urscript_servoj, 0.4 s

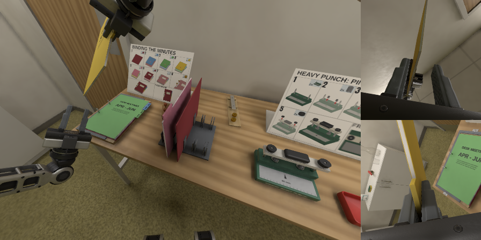R joints 124 8 -106 81 -77 31 75, 531 157 413, 50 69 -53, 29 -71 -65, 5. L joints 60 67 -112 95 77 90 -69, 454 308 219, 65 -34 68, -29 71 64, 33. Torso joints 415. Base. Camera 121 -5 490, 71 -4 -71, -6 -100 0
servoj([2.1662, 0.1409, -1.8473, 1.4137, -1.3369, 0.5404, 1.3124]) # right
rq_move(244) # right
servoj([1.0435, 1.1717, -1.9514, 1.6616, 1.3366, 1.5727, -1.2114]) # left
rq_move(178) # left
set_torso([0.415])
set_base([0.000, 0.000, 0.0000])

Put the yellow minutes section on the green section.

servoj([2.1708, 0.1450, -1.8550, 1.4247, -1.3524, 0.5224, 1.3293]) # right
rq_move(255) # right
servoj([1.0491, 1.1799, -1.9447, 1.6949, 1.3663, 1.5442, -1.2360]) # left
